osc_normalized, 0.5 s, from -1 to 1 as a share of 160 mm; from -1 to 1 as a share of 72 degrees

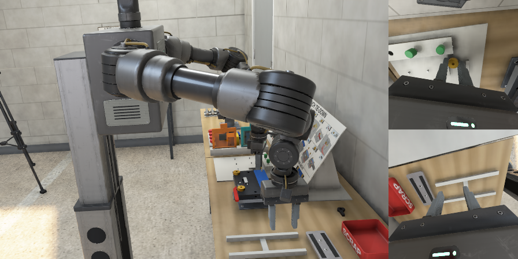R 440 -278 96, 1 0 -100, -100 -3 -1, 46. L 470 246 20, 0 0 -100, -34 -94 0, 23. Base. Camera 232 -1069 637, -1 95 -32, 100 -1 -6

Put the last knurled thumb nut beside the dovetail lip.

[0.000, 0.000, 0.000, 0.000, 0.000, 0.000, 0.16, -0.016, -0.166, 0.203, 0.002, -0.002, 0.230, 0.99, 0.000, 0.000, 0.000]
